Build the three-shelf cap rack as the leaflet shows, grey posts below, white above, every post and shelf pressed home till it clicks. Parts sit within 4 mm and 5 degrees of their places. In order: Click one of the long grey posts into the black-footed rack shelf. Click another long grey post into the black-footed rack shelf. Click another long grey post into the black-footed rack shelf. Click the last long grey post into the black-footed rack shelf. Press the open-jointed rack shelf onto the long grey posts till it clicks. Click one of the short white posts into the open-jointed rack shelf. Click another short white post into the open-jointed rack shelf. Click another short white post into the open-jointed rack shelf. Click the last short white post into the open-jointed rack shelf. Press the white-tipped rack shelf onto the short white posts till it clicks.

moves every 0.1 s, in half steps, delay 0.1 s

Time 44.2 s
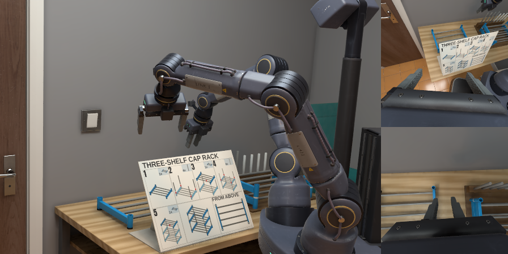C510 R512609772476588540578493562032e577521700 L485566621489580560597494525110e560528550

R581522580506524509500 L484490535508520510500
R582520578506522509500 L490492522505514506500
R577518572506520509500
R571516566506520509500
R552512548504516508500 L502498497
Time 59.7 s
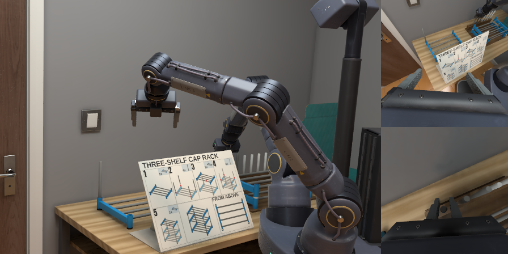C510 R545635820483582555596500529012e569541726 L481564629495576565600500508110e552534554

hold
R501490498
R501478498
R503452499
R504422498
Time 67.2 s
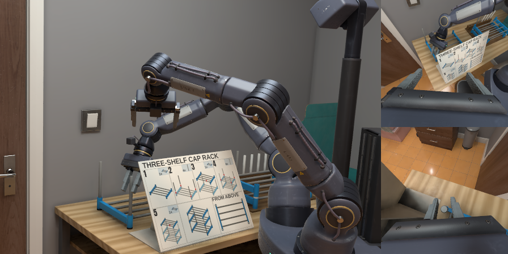C510 R457632676474582449411500545032e542548714 L481564629495576565600500508110e552534554

hold
R503494499
R503484502
R506468509
R510440517
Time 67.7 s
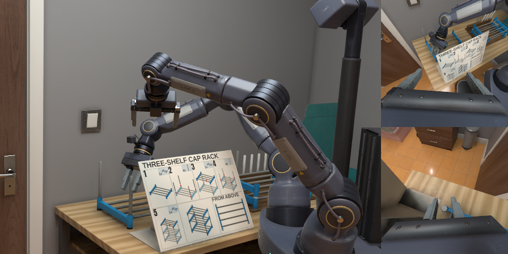C510 R457630677474582449411500545032e542547714 L481564629495576565600500508110e552533554

R517422524500502500500
R531432543500514500500
R545456562500528500500
R550480575500536500500
R551494574500538500500
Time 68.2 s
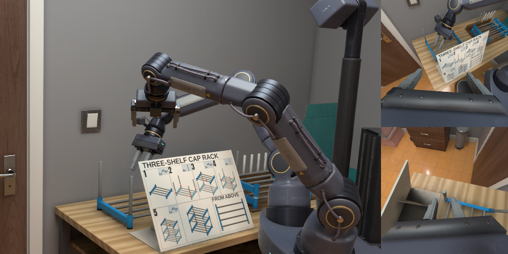C510 R464615688467582453418500557032e554537714 L481564629495576565600500508110e552533554

R551502571500538500500
R552502572500540500500
R552502572500538500500
R553500575500540500500
R552500572500538500500
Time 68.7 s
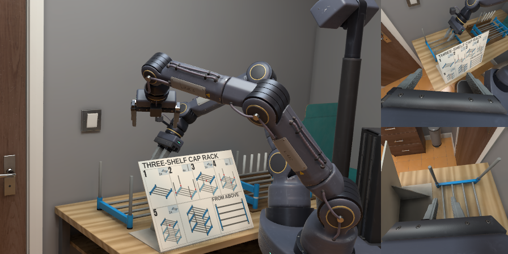C510 R479616710451582469446500584032e572527711 L481564629495576565600500508110e552534554

R554500573500538500500
R552500572500538500500
R555502576500540500500
R554502573500538500500
R554500573501538498500
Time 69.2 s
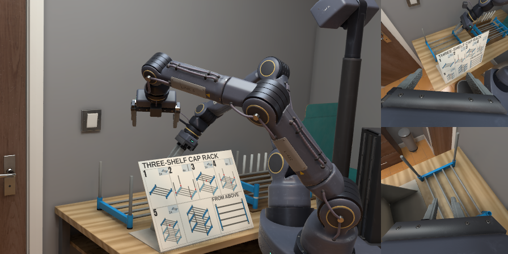C510 R492617730444582487479500598032e581523706 L481564629495576565600500508110e552534554

R555500576501540498500
R556502574500540500500
R556500574500538500500
R556500574500538500500
R557500576500540500500
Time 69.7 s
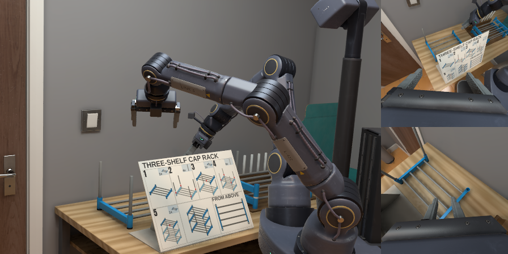C510 R506617750443582508514500599032e584521702 L481564629495576565600500508110e552534554

R559502574500540500500
R559500574502538501500
R559500574503538499500
R559500574501540498500
R557502573500540500500
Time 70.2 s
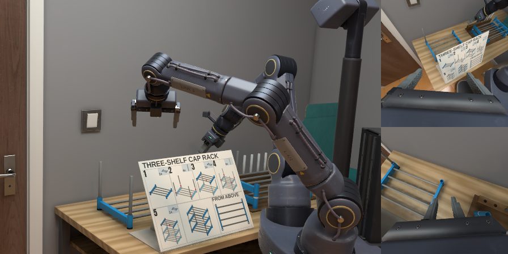C510 R521618770450582528548500588032e584521703 L481564629495576565600500508110e552534554

R560502572500538500500
R561500573500540500500
R560500572500538500500
R560500572502538501500
R561502573503540499500
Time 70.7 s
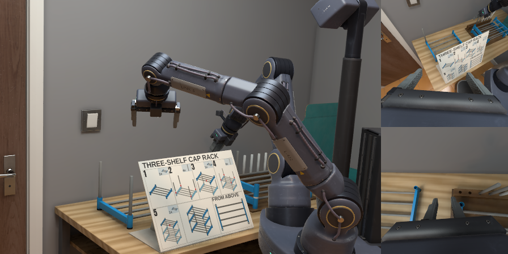C510 R536619790462582543575500566032e583523707 L481564629495576565600500508110e552534554

R560500572501540498500
R561500571500538500500
R561500571500538500500
R559502567500538500500
R551500559500534500500
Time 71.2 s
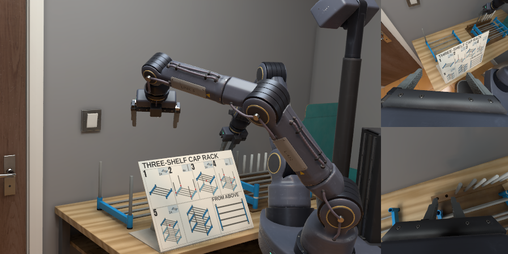C510 R551620809480582553594500535032e577528714 L481564629495576565600500508110e552534554

R541498543502526501500
R528498526503516499500
R514498512
R503498502500502500500
hold
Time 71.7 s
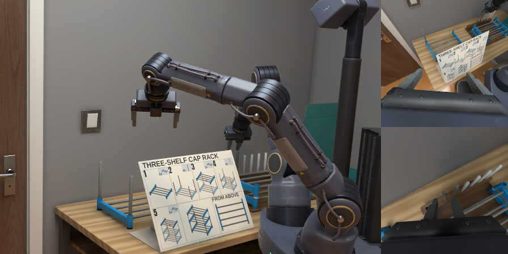C510 R557620816487582556597500523032e575531717 L481564629495576565600500508110e552534554

hold
R502506504
R500516510
R497534522
R494544530
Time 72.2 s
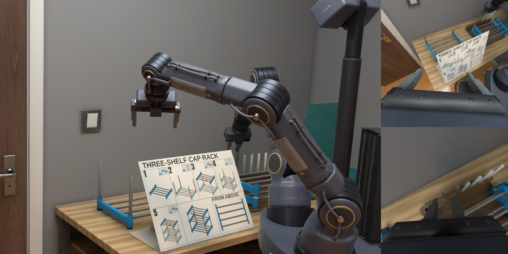C510 R557624818487582556597500523032e573534720 L481564629495576565600500508110e552534554

R495550533
R495548533
R496536524
R497522515
R501510506
